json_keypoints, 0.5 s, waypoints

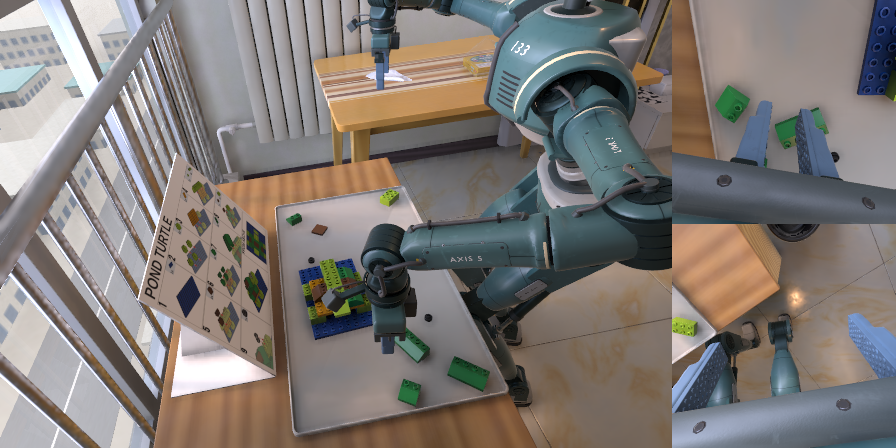R 420 -220 255, 0 0 -100, 0 -100 0, 110. L 332 524 86, 0 0 -100, 19 -98 0, 23. Base. Camera 286 943 700, 20 -74 -64, -98 -19 -8
{"right": {"points": [419.7, -219.8, 374.9, 419.7, -154.7, 255.0, 419.7, -284.7, 254.9]}, "left": {"points": [331.8, 524.4, 205.9, 336.0, 503.0, 85.9, 327.9, 545.5, 85.8]}, "base": [0.0, 0.0, 0.000]}

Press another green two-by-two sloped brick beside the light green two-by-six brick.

{"right": {"points": [419.8, -219.7, 375.0, 419.9, -154.6, 255.0, 419.8, -284.6, 255.0]}, "left": {"points": [300.0, 567.1, 177.5, 310.3, 548.2, 57.5, 288.7, 585.7, 57.5]}, "base": [-0.1, 0.0, 0.000]}
